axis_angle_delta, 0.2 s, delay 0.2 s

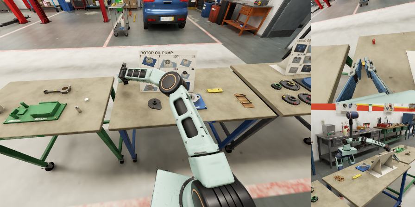R 691 570 45, 61 44 -66, 57 -82 -2, 13. Base. Head 12 48. Camera -3 151 601, 66 14 -74, 21 -98 0

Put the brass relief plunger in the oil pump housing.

position: -4.6 -4.3 4.3; rotation: 0.08 0.30 -0.95 1.0; gripper: 0.7
head: -0.2 -0.1
